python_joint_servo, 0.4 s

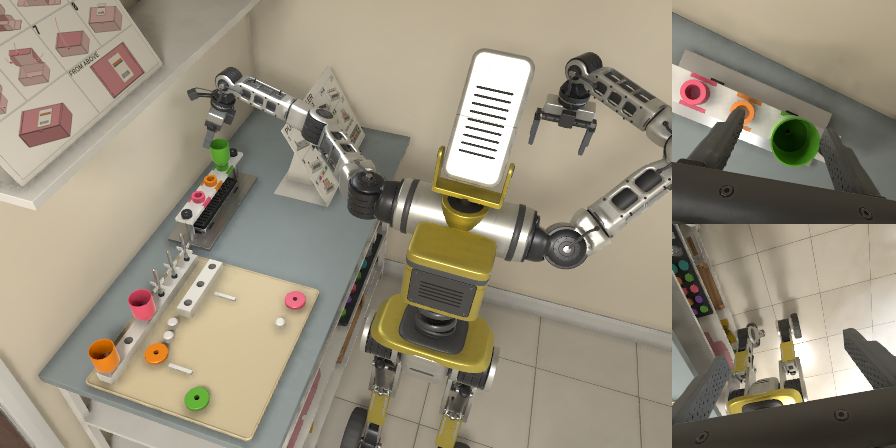R joints 144 40 -112 101 -48 98 -124, 366 -171 415, 0 0 -100, 0 -100 0, 110. L joints 88 40 72 50 -82 -82 16, 280 782 244, -9 37 -93, 97 24 0, 74. Torso joints 423. Base. Camera -914 -35 1250, 68 23 -70, 34 -94 2
right.servo_j([2.522, 0.692, -1.951, 1.760, -0.832, 1.716, -2.160])
right.gripper.move(0.110)
left.servo_j([1.534, 0.691, 1.260, 0.874, -1.431, -1.435, 0.273])
left.gripper.move(0.074)
torso.move(0.423)
base.move(0.000, 0.000, 0.000)

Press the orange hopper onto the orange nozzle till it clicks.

left.servo_j([1.491, 0.744, 1.318, 1.117, -1.364, -1.436, -0.028])
